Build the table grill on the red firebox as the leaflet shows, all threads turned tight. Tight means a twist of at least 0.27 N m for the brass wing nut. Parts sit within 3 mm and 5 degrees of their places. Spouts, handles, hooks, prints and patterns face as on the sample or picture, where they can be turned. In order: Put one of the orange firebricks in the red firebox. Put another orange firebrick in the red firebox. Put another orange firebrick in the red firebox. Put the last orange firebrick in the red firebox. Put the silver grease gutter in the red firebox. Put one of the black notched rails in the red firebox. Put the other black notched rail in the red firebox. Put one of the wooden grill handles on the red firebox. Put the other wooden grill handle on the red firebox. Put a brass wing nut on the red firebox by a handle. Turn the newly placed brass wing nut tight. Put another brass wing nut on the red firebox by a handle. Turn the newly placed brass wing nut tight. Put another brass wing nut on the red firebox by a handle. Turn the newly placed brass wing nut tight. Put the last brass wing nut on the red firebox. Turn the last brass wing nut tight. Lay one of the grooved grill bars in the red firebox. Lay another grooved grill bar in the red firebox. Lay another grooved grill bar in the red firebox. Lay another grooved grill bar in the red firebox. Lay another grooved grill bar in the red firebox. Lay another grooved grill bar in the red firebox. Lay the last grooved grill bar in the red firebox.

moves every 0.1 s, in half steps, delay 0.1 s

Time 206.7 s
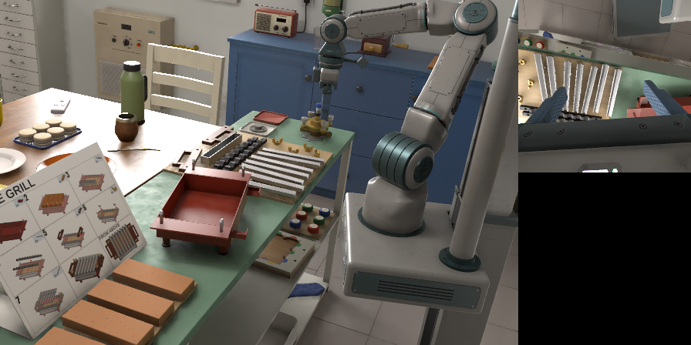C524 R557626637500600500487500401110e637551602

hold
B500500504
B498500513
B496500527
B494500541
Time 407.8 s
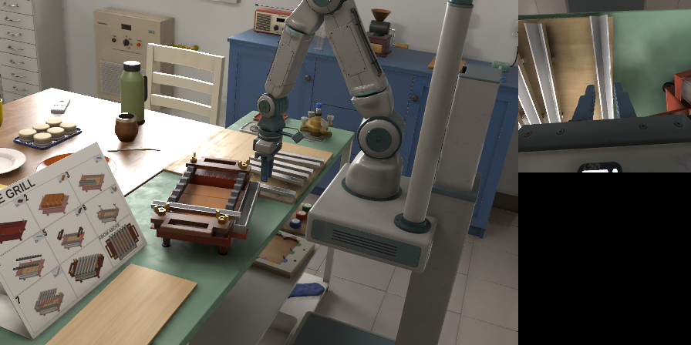C524 R521681636500600500464500407027e548540617

hold
R500502500500500500508
R500510500
R500520500
R500530500
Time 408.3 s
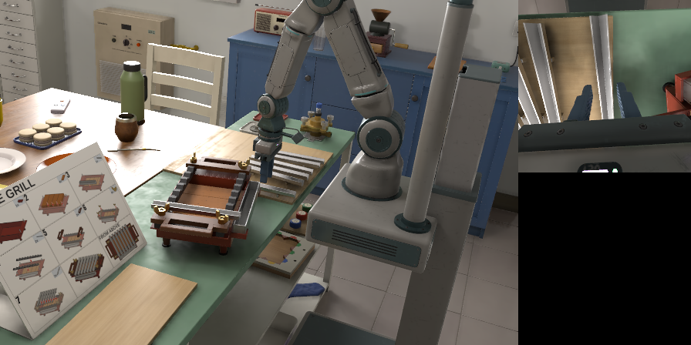C524 R521683636500600500464500407035e547542618

R500534500
R500530500
R500524500
R500514500
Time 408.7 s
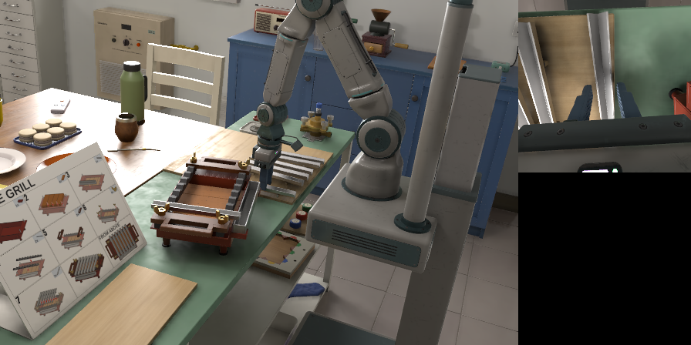C524 R521689637500600500464500407035e541546622

hold
hold
hold
R500500500500500500465
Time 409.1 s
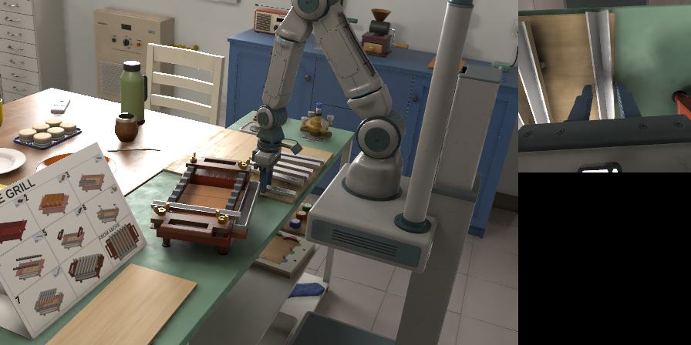C524 R521690637500600500464500407034e541546623

hold
hold
hold
R500486500
R500460500
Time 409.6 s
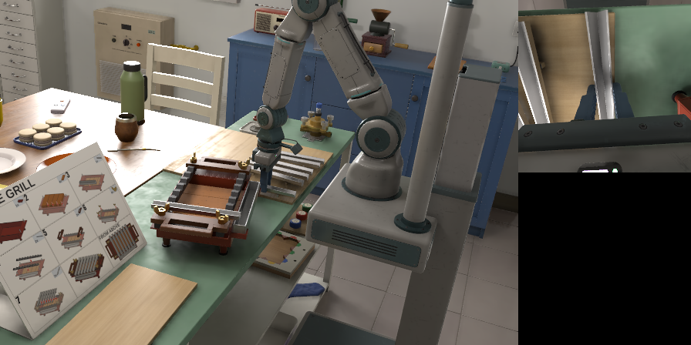C524 R521688637500600500464500407023e541546622

R500428500
R501402498
R499388498
R497384495
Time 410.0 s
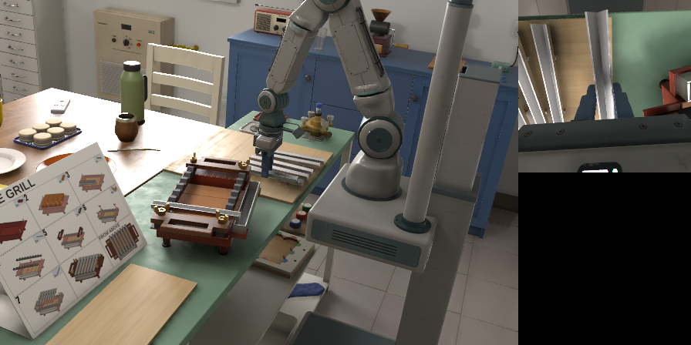C524 R521672636500600500464500407023e557536612

R488396478500498500500
R471414448500496500500
R454438422500492500500
R446456407500492500500
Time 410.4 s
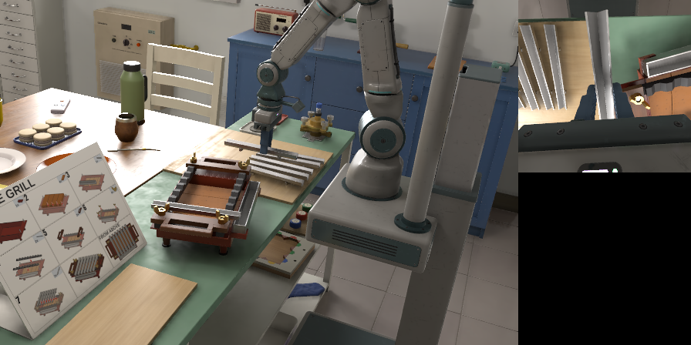C524 R514653625500600500468500405023e572531606

R445470403500492500500
R443480400500492500500
R442486398498490501500
R442492398498490501500
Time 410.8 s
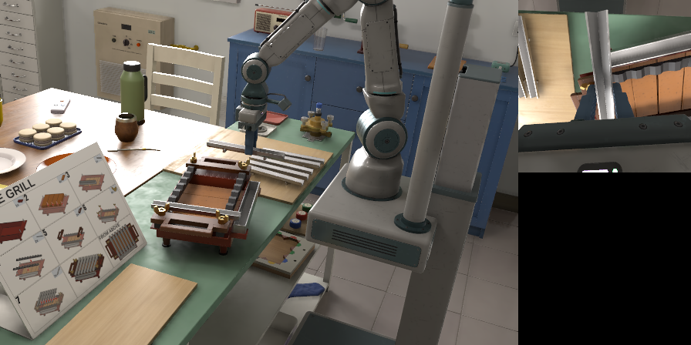C524 R504650607500600500472500404023e569531602

R442498398499492502500
R444504398500492500500e450518463
R443510400500490500500
R443514400499490502500
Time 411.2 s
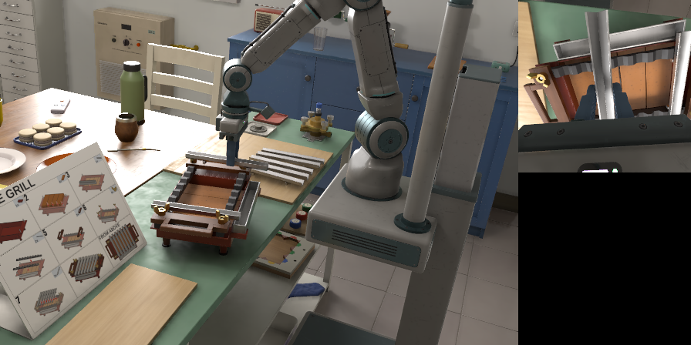C524 R493650587501600500478500402023e560535595

R446524405499492502500
R449536410499494502500
R460546430500494500500
R475550455
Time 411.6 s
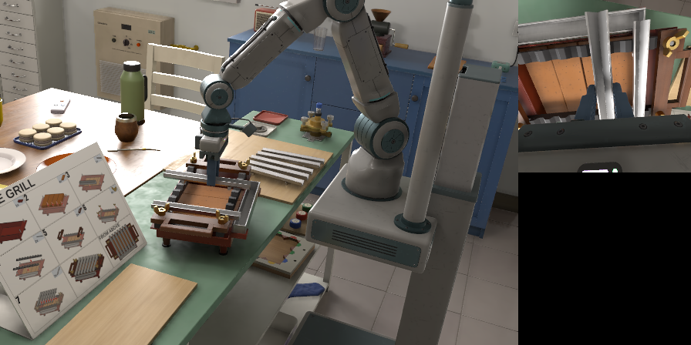C524 R483657569501600500483500401023e547541587

R489538480498498501500
R497518495
hold
hold
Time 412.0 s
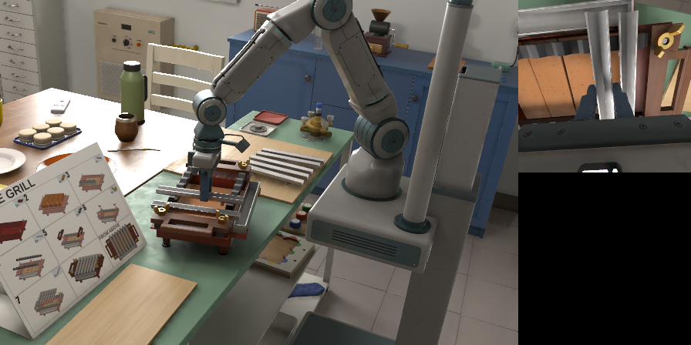C524 R481663566500600499484499401023e543544585

hold
R500504500
R500512500
R500518500
R499520502
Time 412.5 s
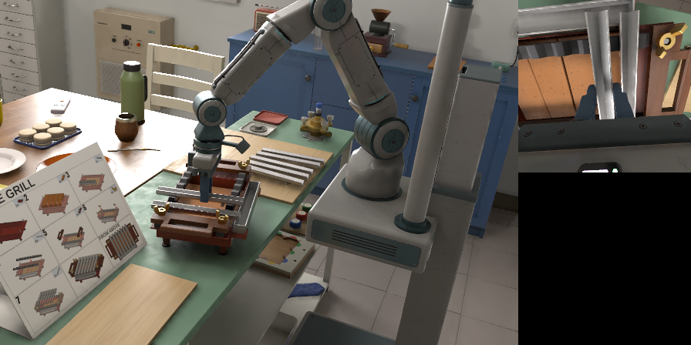C524 R481665566500600499484499401023e542545585

R499520502
R500518500
hold
hold
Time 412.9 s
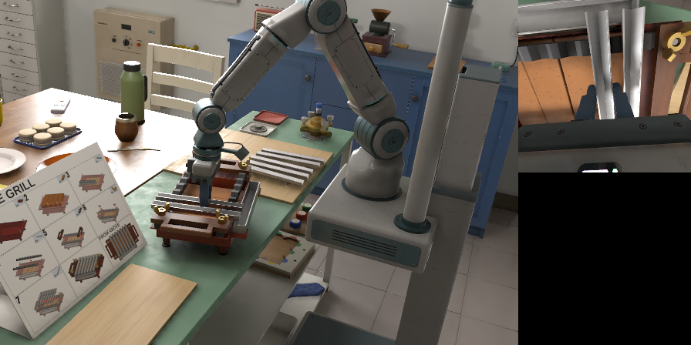C524 R481669566500600499484499401023e540546584

hold
R499500502502498501510
R499500502502500501504
R502496501500500500500
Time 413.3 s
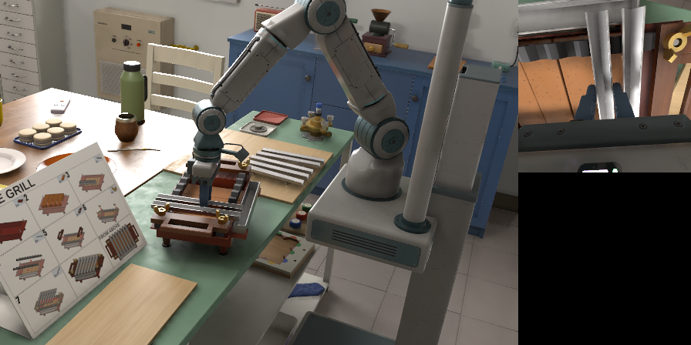C524 R481669566500600500485500401030e540546584

R502478501
R505456504
R521442523500502500500
R540446547500506500500
